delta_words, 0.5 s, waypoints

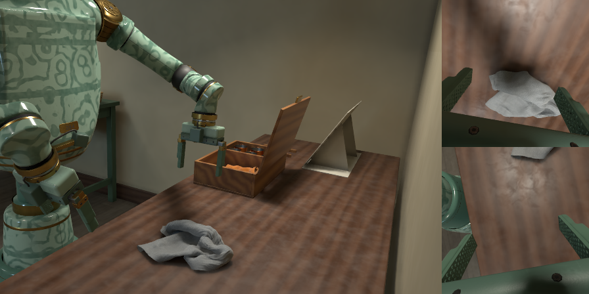R -272 349 668, 18 90 40, 89 2 -45, 110. L -37 350 997, -4 99 -10, 90 -1 -44, 110. Base. Camera 516, 2 28 96, 100 -7 0

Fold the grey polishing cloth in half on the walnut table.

R right 63 down 96 away 78 tipnear 2 L left 42 down 94 away 15 tipnear 16 tipleft 7
